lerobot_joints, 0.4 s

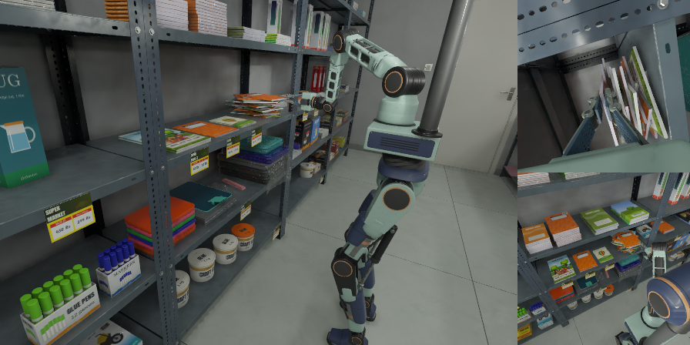R joints 33 62 -16 97 -34 -80 114, 657 -384 1046, 99 -11 1, 1 0 -100, 7. Torso joints 429. Base. Camera -39 1193 1263, 44 -82 -38, -87 -49 5
{"j1.pos": 33.2, "j2.pos": 61.6, "j3.pos": -15.8, "j4.pos": 97.1, "j5.pos": -33.9, "j6.pos": -79.7, "j7.pos": 114.0, "grip.pos": 5, "t1.pos": 429.0, "forward.pos": 0.0, "left.pos": 0.0, "turn_left.pos": 0.0}

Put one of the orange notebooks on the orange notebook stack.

{"j1.pos": 33.1, "j2.pos": 59.1, "j3.pos": -15.8, "j4.pos": 98.5, "j5.pos": -34.3, "j6.pos": -79.6, "j7.pos": 114.0, "grip.pos": 0, "t1.pos": 429.0, "forward.pos": 0.2, "left.pos": -0.2, "turn_left.pos": 0.0}
